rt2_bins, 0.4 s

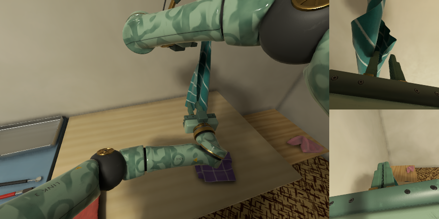R 619 -121 1291, 52 -85 -11, -85 -52 0, 2. L 578 -115 1036, 99 11 5, -11 99 0, 24. Base. Head 0 42. Camera 142 0 1404, 74 0 -67, 0 -100 0

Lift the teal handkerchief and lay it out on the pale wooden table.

0 128 128 128 128 128 128 255 124 129 116 128 128 128 200 128 128 128 128 128
